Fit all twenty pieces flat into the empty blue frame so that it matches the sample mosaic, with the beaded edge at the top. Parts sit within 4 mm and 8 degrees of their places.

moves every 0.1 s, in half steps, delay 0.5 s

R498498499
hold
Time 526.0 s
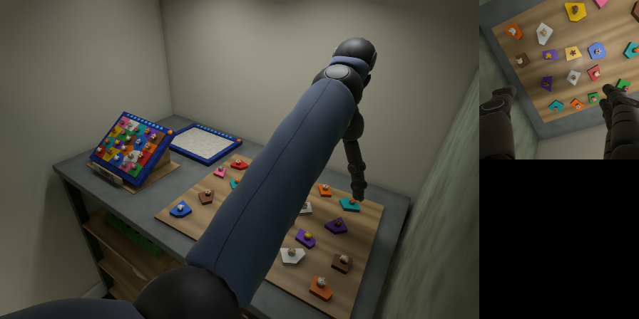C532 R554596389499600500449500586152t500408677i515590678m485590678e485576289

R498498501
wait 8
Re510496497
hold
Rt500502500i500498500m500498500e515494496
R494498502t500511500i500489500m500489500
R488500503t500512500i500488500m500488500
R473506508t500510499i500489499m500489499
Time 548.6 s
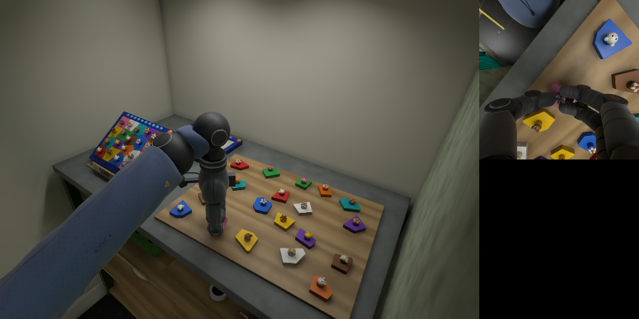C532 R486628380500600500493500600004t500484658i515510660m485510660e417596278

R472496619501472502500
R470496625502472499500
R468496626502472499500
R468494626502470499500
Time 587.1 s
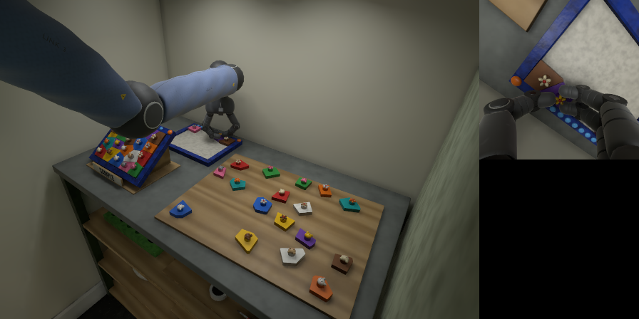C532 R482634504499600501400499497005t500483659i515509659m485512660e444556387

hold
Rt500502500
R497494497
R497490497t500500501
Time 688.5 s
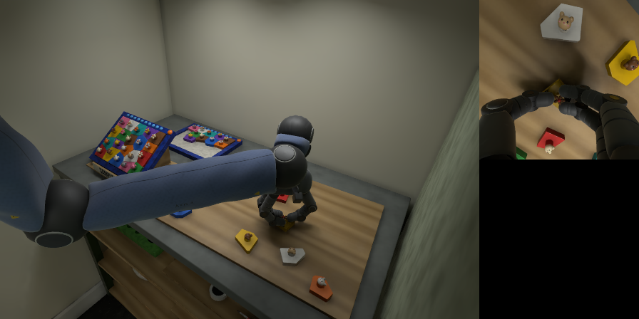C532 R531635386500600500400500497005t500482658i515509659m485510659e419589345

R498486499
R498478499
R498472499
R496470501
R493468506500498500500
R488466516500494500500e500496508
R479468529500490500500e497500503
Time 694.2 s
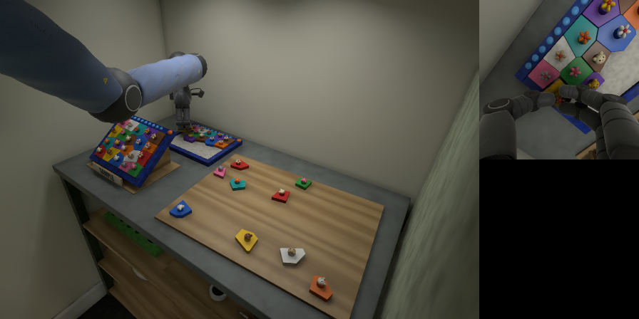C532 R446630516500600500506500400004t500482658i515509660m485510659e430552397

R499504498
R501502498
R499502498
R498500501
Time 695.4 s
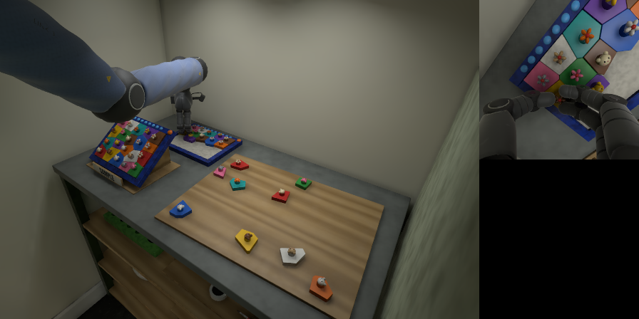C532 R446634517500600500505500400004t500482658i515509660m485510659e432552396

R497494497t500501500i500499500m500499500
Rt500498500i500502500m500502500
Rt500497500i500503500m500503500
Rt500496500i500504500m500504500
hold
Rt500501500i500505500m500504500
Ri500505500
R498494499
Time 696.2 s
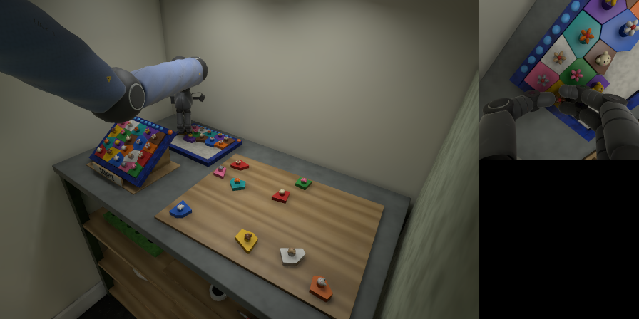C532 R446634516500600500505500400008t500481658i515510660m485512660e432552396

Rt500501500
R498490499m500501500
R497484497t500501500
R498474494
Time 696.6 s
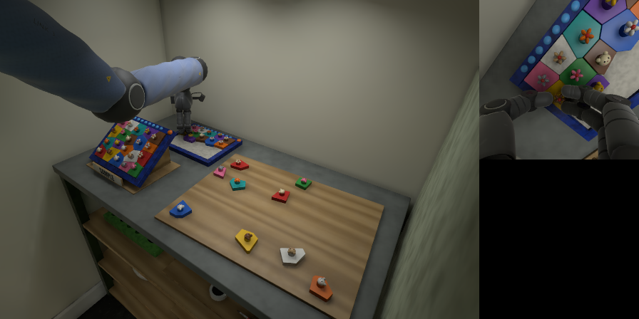C532 R446634516500600500505500400013t500479658i515514660m485515660e432552396

R500464492500502500500
R505462482500508500500
R513470465498512501500
R526480445498518501500
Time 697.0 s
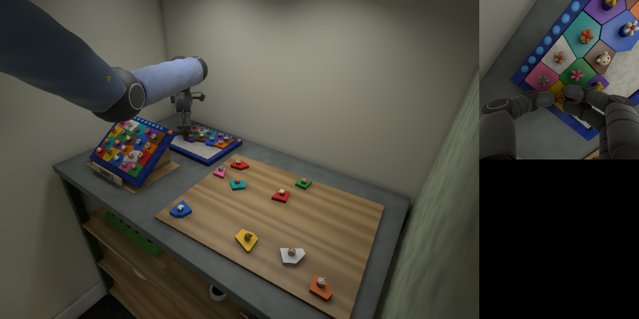C532 R446633517500600500505500400014t500481658i515517660m485517660e432552397

R537488427500526500500
R545496406499534498500
R554498393498538499500
R559498387498540499500
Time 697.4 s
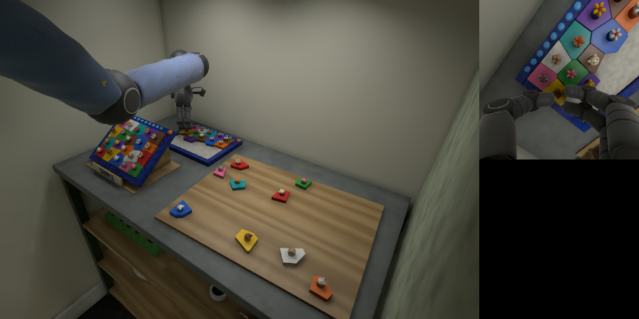C532 R448627514500600501501501400013t500481658i515517660m485517660e427555395

R560498385498542499500
R560498385498542499500e474544441
R563498386495542497500e489544432
R562498384495540497500e494540435
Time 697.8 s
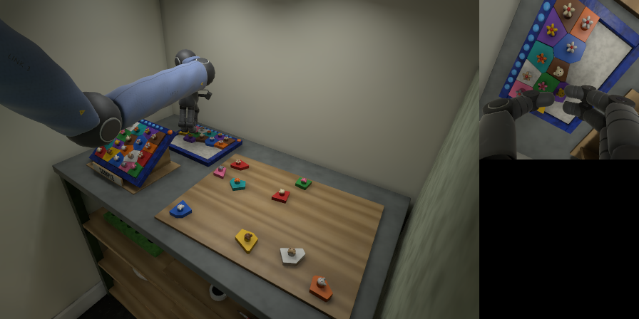C532 R457625497499600501480501402013t500481658i515517660m485517660e414568384

R562498384498540499500
R561496387499542498500
R561496387498542499500
R561496387498542499500
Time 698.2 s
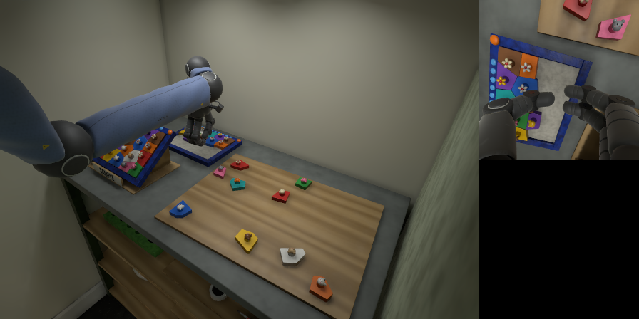C532 R472625469499600501448500415013t500481658i515517660m485517660e405578371

R563498386498542499500
R562498384499542498500
R562498384500540500500
R563496386498540501500
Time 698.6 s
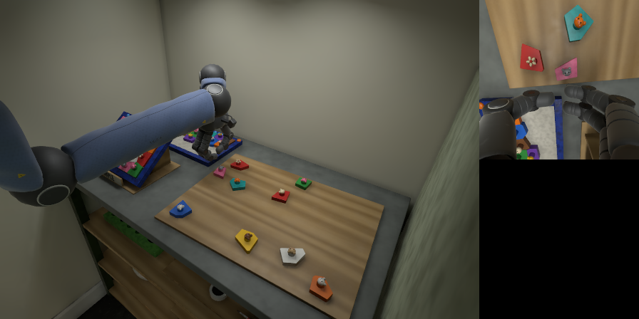C532 R484625447500600501427500431013t500481658i515517660m485517660e401584360

R563496388498542499500
R563496386498542499500
R562496384498542499500
R561496387499540498500e527508471
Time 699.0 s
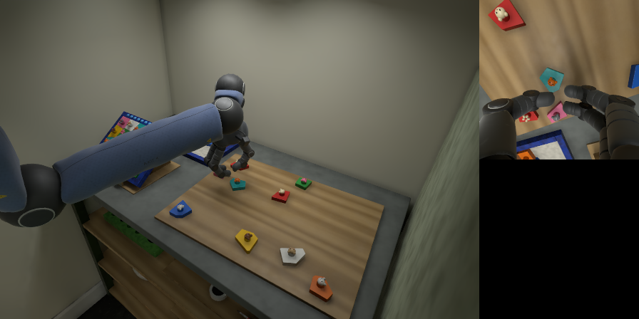C532 R498625423500600501410500457013t500481658i515517660m485517660e400588351

R561496387499540498500
R561496387498540499500
R563496386498542499500
R563498386499542498500
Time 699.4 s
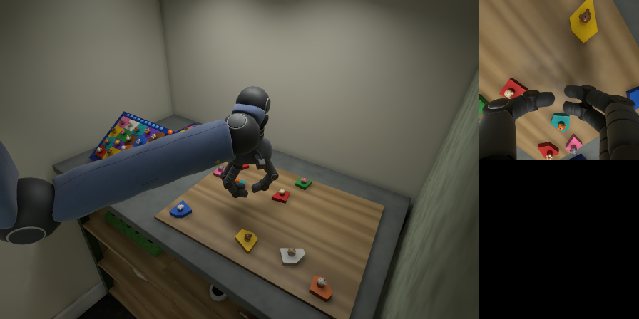C532 R511625398499600500401499486013t500481658i515517660m485517660e404590344

R563496386499540498500
R557498394498538501500
R552502406498534499500
R540508424499528498500
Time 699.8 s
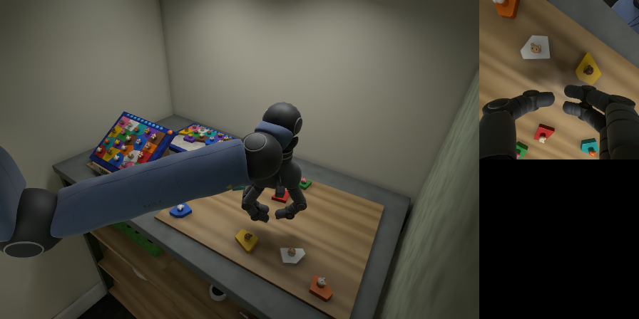C532 R525625373500600500401500517013t500481658i515517660m485517660e410592339

R527512442499520498500
R517510464498512499500
R509506481498506499500
R504502491
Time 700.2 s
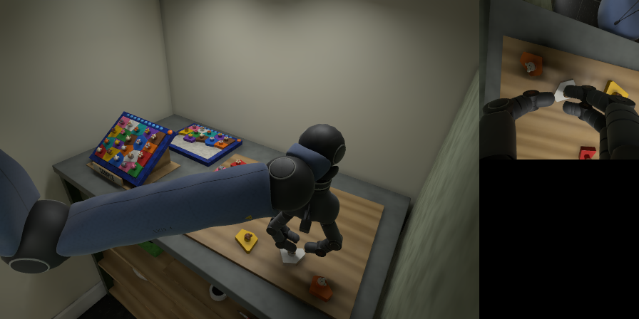C532 R538625350499600501411499545013t500481658i515517660m485517660e418593332

R499500496500502500500
hold
R498498499
hold
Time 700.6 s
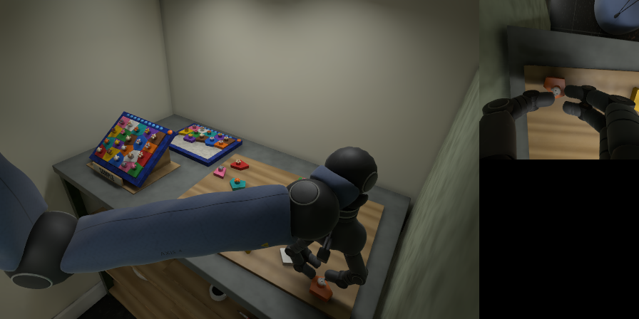C532 R544628339500600500417500556013t500481658i515517660m485517660e421593327

hold
hold
hold
hold
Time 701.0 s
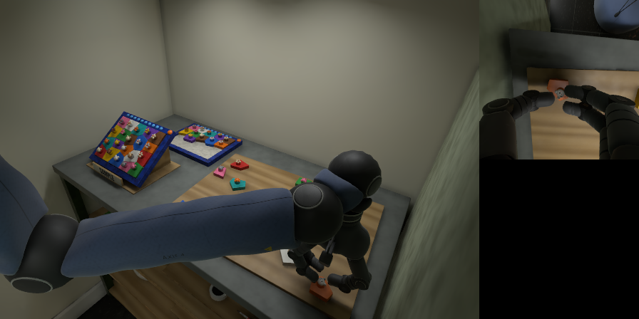C532 R544629339500600500418500557013t500481658i515517660m485517660e422593327

R498496501
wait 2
R498498499
hold
Rt500497500i500503500m500503500
R498502501500498500500
R496508501
R498516499
R498522499m500501500
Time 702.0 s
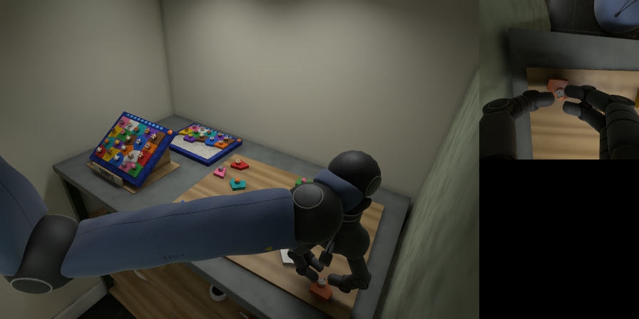C532 R544629339500600500418500557013t500481658i515517660m485517660e422593327

R498520501501498498500
R498514501
R498506499
hold
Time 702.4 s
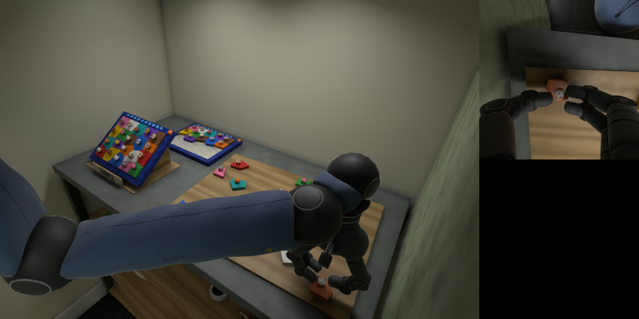C532 R544631339499600500418500557019t500478658i515520660m485520660e421594325

R498500499
Ri500501501
Rm500500501
Rt500499501
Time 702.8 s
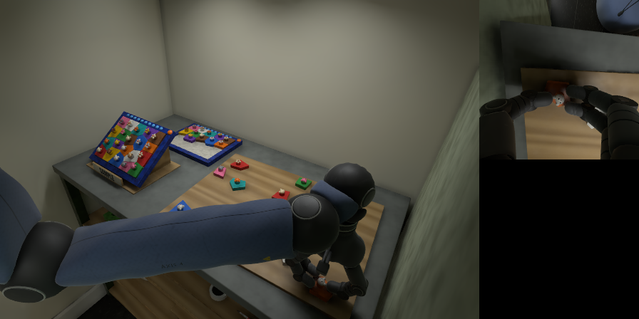C532 R544635339500600500417500556019t500478658i515520659m485520660e420594323

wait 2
Rt500505501i500496501m500495501
Rt500505500m500495500
Ri500495500m500495500
Rt500499500i500495500m500495500
Ri500495500m500495500
Rm500495500
Ri500496500m500495500
Ri500496501m500496501
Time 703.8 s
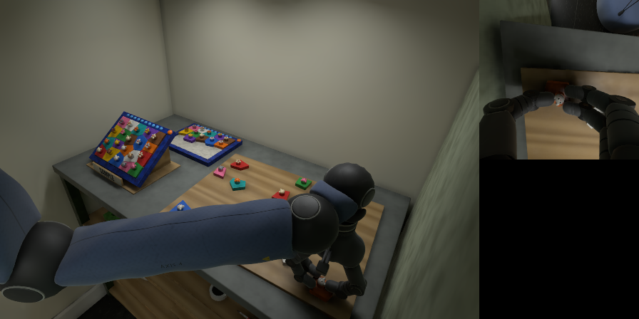C532 R544635339500600500417500556012t500482659i515516660m485516660e420594324

Ri500499501m500496501
Rt500502500i500501500m500500499
Rt500504498i500500499m500500499
hold
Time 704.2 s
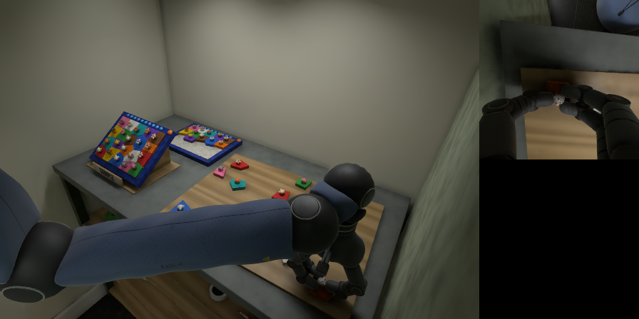C532 R544635339500600500417500556007t500481658i515512659m485510660e420594324

Rt500504499i500498499m500498499
R498498499i500498500
R498496499
hold
hold
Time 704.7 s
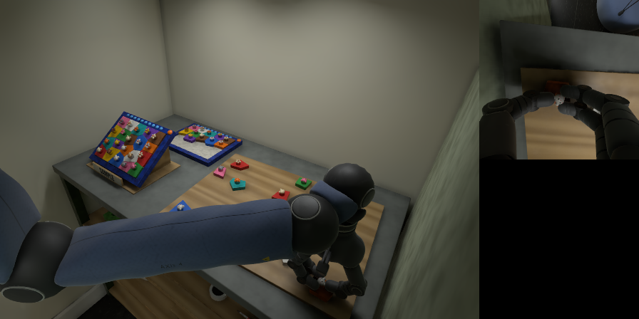C532 R544635339500600500417500556004t500483658i515511659m485509659e420594323

R498490499
R498484499
R498476499
R498470499
R497466503i500497499
R493466510500498500500
R487470527500494500500
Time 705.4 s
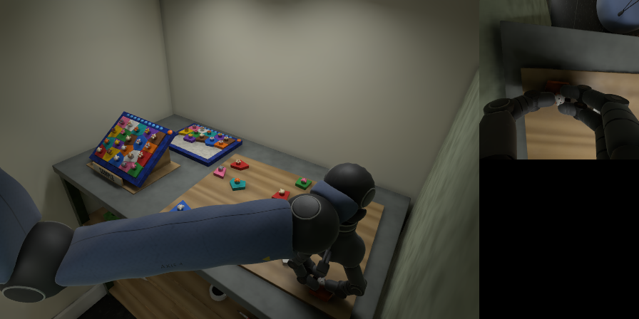C532 R544634339500600500417500556004t500483658i515511660m485509659e420594324

R479474544498492501500
R472482569498488501500
R463492588501482502500
R454498607501478502500
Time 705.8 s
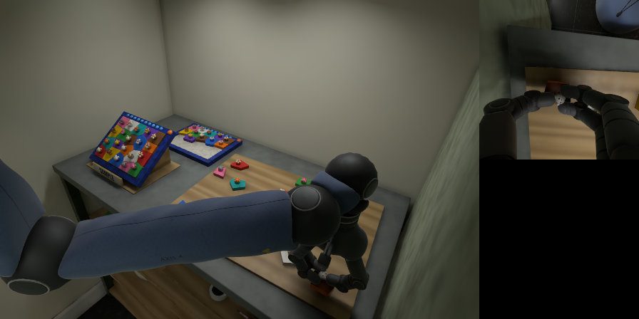C532 R544627340501600500417500555004t500483658i515511660m485509659e421593328

R451498616500478500500
R449496619502476499500
R447496618502476499500
R445498618502476501500
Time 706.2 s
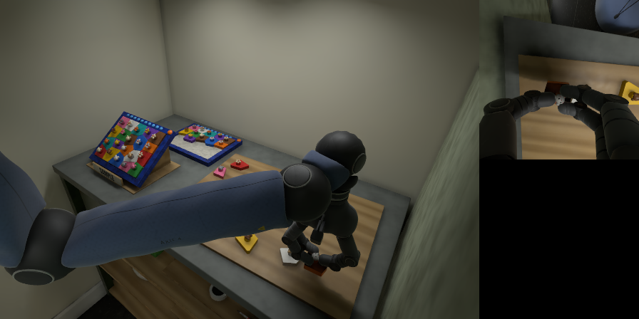C532 R539624352500600499413501549004t500483658i515510660m485509659e418593332

R444498616502476501500
R442496617502476501500e493488540
R442496615502476499500e495488539
R440496615502478499500e496488537
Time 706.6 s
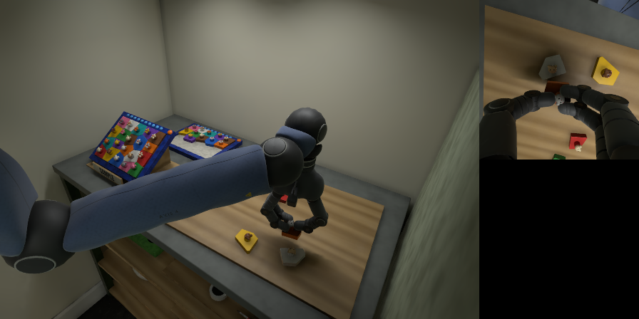C532 R529624377500600499406501533004t500483658i515510660m485509659e414592337

R437496614502478501500e498486536
R435496613502476501500
R434496609502476501500
R432496609502476501500
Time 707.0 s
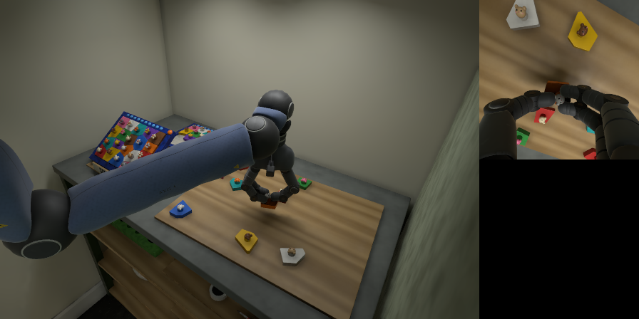C532 R517625403500600499401500516004t500483658i515510660m485509659e412590343

R430496610502476501500
R427496609502476501500
R426496609502476499500
R424496605502476499500i500496498m500498500
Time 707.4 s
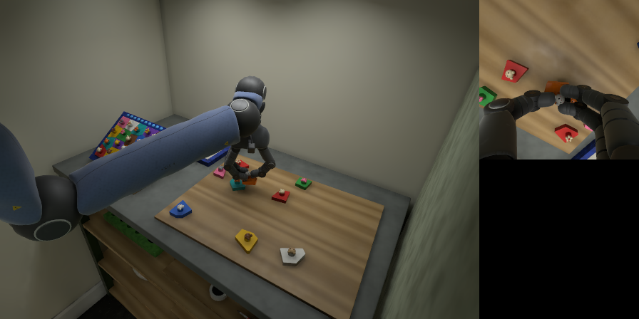C532 R503625430500600499400500496004t500483658i515510660m485509659e411587350

R424496605502476501500
R422496606502476501500
R422496604502478501500
R429498593502480501500
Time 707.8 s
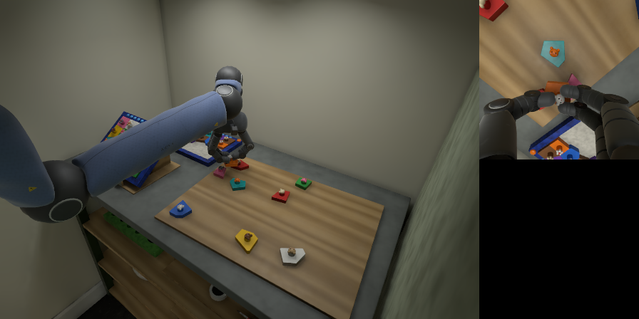C532 R490624452500600499402500481004t500483658i515510660m485509659e412584358

R439500578502482501500
R454502557502486501500
R468502541502490501500
R481502522
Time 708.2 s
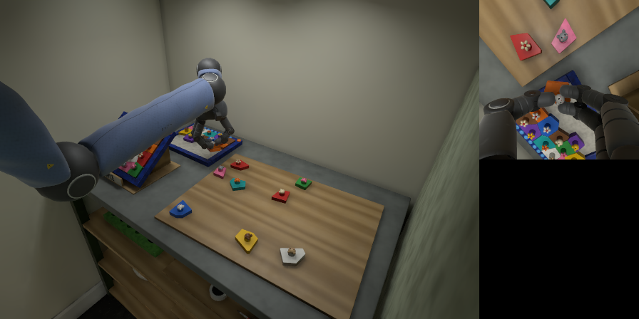C532 R473625475501600499407500463004t500483658i515510660m485509660e414578369

R490502509502498501500
R496508501
R498512501
R500512500
